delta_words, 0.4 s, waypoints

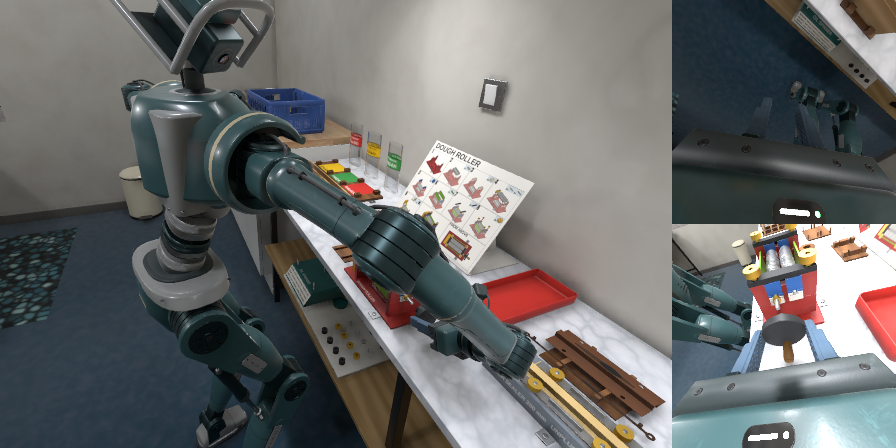R 220 530 576, -37 42 83, 91 0 41, 56. L -314 422 1195, 0 100 0, 73 0 -69, 34. Base. Camera 597, 2 48 88, 100 -4 0

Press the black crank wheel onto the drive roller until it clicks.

R left 6 away 6 tipaway 0 close 10 L right 0 tipaway 0 B500500500
